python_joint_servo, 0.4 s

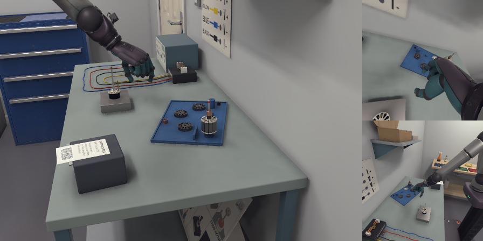R joints -33 36 -20 107 -62 11 115, 593 110 120, 13 19 -97, 85 -53 1, 32, tips 15 14 124, 15 79 125, 6 43 74, -10 40 66, -21 39 60. Torso joints 767. Base. Camera 386 -955 469, 27 86 -42, 95 -32 -4
arm.servo_j([-0.569, 0.633, -0.356, 1.863, -1.089, 0.188, 2.004])
arm.gripper.move(0.032)
arm.move_thumb(0.015, 0.014, 0.124)
arm.move_index(0.015, 0.079, 0.125)
arm.move_middle(0.006, 0.043, 0.074)
arm.move_ring(-0.010, 0.040, 0.066)
arm.move_little(-0.021, 0.039, 0.060)
torso.move(0.767)
base.move(0.000, 0.000, 0.000)

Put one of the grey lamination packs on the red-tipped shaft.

arm.servo_j([-0.180, 0.822, -0.035, 1.508, -0.926, 0.396, 1.472])
arm.move_thumb(0.015, 0.015, 0.124)
